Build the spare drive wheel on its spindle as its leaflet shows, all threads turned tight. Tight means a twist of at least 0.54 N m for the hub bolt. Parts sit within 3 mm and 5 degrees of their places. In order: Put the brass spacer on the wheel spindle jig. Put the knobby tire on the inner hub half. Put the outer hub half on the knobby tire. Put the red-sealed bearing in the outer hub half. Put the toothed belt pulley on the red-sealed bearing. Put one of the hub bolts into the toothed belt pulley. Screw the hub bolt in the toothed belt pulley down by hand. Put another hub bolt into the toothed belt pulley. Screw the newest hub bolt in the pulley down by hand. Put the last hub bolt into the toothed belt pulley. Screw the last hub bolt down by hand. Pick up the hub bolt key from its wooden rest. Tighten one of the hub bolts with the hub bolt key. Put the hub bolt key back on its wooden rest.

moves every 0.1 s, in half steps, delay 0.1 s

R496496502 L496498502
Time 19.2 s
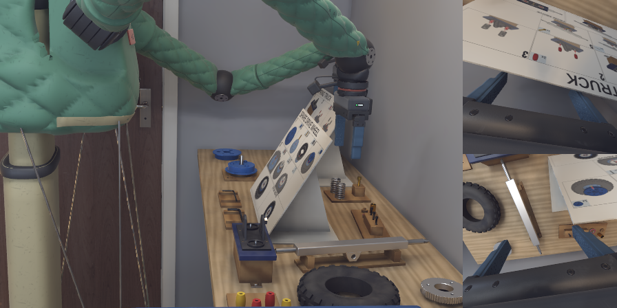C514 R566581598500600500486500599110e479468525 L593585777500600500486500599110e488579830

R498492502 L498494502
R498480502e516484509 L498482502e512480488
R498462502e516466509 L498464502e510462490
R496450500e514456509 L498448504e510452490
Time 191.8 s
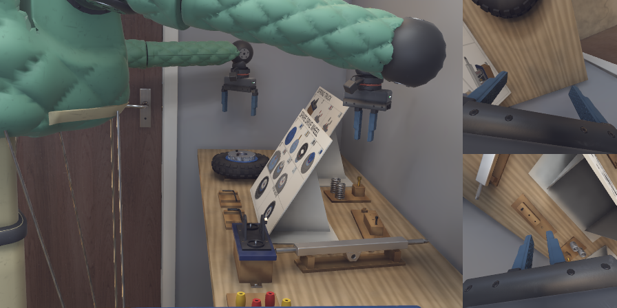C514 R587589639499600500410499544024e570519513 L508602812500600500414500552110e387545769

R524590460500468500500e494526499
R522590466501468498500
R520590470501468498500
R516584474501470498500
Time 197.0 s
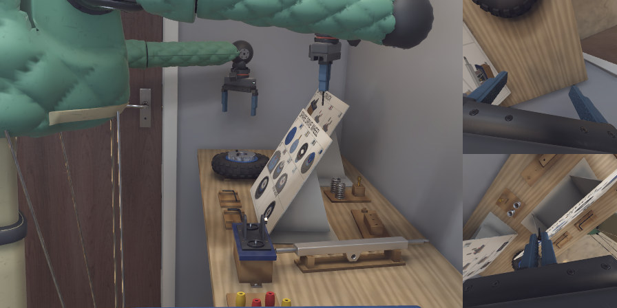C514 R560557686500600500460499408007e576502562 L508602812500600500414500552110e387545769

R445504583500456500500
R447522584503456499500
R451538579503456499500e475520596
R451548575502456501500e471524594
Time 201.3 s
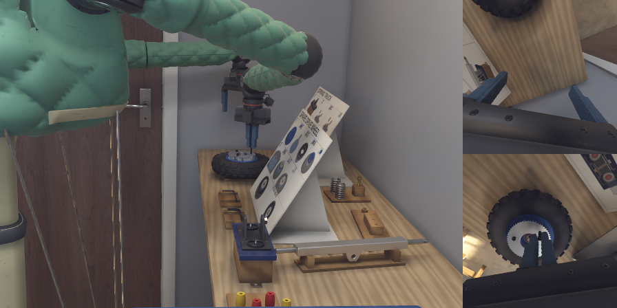C514 R518621755500600500588500453007e537531633 L507602812500600500414500552110e387545769

R497512497
R499504497
hold
hold
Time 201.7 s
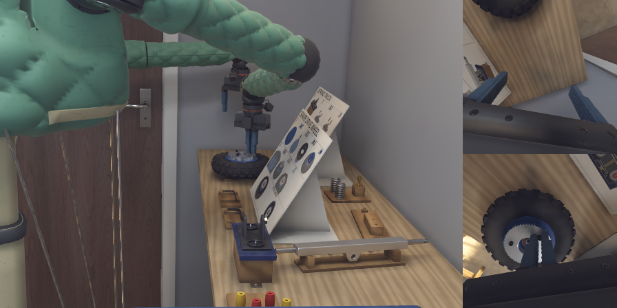C514 R517623755500600500588500453007e536533633 L507602812500600500415500552110e387545769

hold
R499498497500544500500
R499498497500586500500e477516516
R499498497502600501500
R499498497502602501500
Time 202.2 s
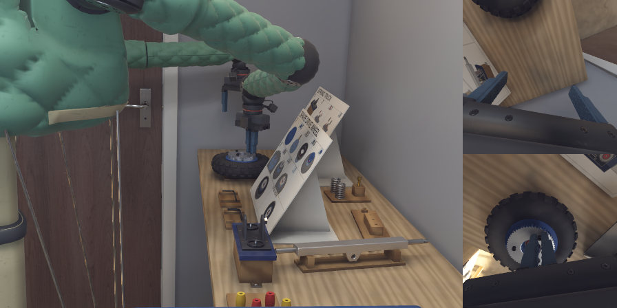C514 R517623755500600500562500422007e536534633 L508602812500600500415500552110e387545769

R499498497500602500500
R499498497500600500500e476520515
R499498497500600500500
R499498497500602500500
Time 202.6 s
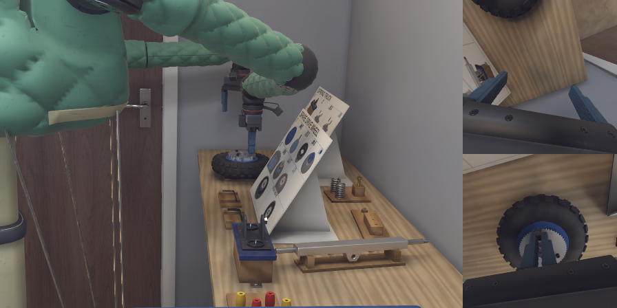C514 R517623755500600500490500400007e535538632 L507602812500600500414500552110e387545769

R499498497500602500500e475522511
R499498497500602500500
R499498497501600498500
R499498497501600498500e475520513
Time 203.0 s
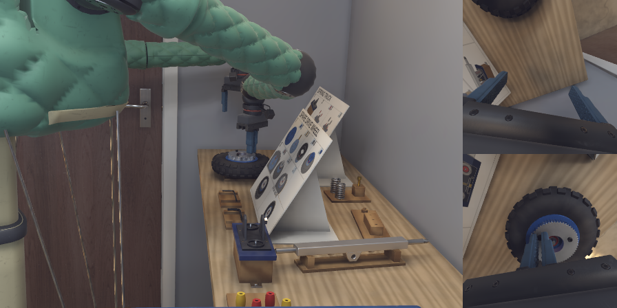C514 R518623755500600499423500436007e534542631 L507602812500600500414500552110e387545769

R497498497502600501500
R497498497502600501500
R497498497500602500500e472522514
R497498497500602500500
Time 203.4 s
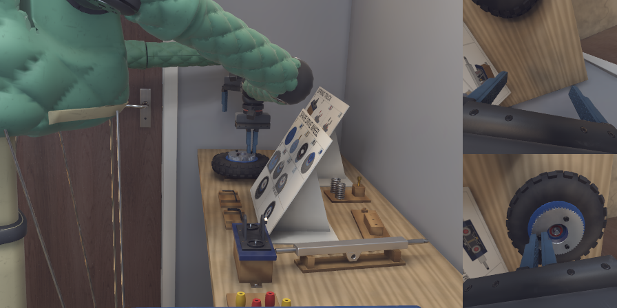C514 R518623755500600500400500507007e532547630 L508602812500600500414500552110e387545769

R497498497502600501500
R497498497502602501500e472522514
R497498497500602500500
R497498497500602500500
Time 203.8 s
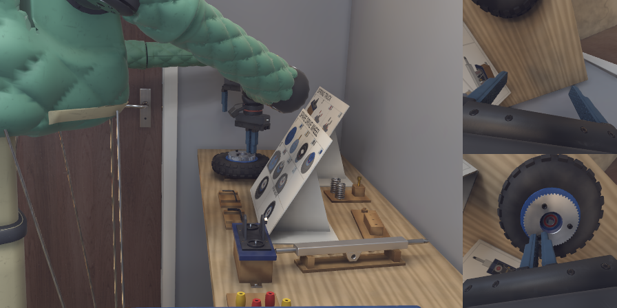C514 R518623755500600500434500575007e529552629 L507602812500600500414500552110e387545769

R497498497502600501500e471522516
R497498497502600501500
R497498497502598501500
R497498497502598501500
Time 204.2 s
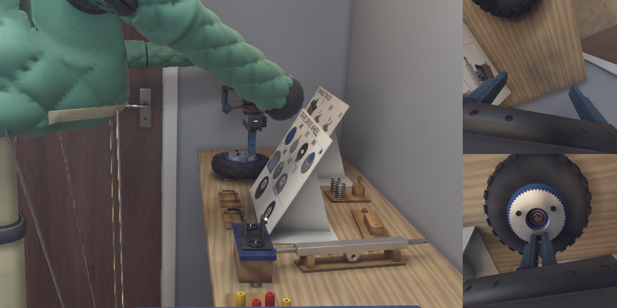C514 R518624755500600500505500600007e526558628 L508602812500600500414500552110e387545769

R497498497502600501500e468520518
R497498497500594500510
R497498497500556500508
R497498497502520501500
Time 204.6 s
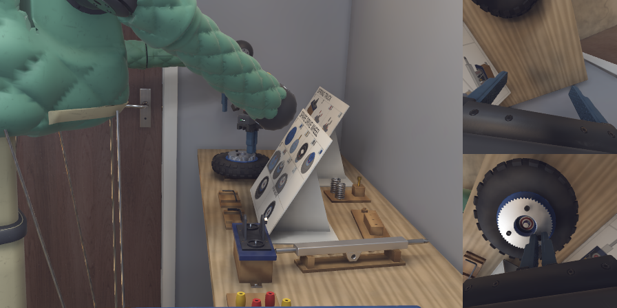C514 R517624755500600499568500573015e522562627 L507602812500600500414500552110e387545769

hold
R501494498500492500500
R499494497500454500500
R499496497500414500500e505468522
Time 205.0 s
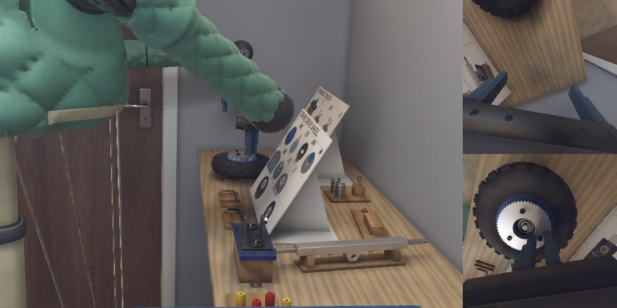C514 R517624755500600500566500575015e523562627 L508602812500600500414500552110e387545769

R501496498500396500500
R502496496500392500500
R500496496499394502500e505466522
R500496496499392502500
